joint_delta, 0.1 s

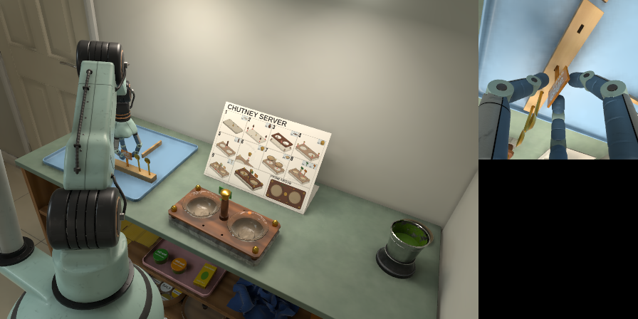R joints -40 48 78 -4 49 40, 454 385 86, 0 0 -100, 100 5 0, 28, tips 0 -22 146, 19 11 147, -19 11 147. Torso joints 308. Base. Camera -315 -467 831, 74 36 -56, 48 -87 7

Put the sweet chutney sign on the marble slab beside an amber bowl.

R500500501500498500499t500500500i499500500m500500500
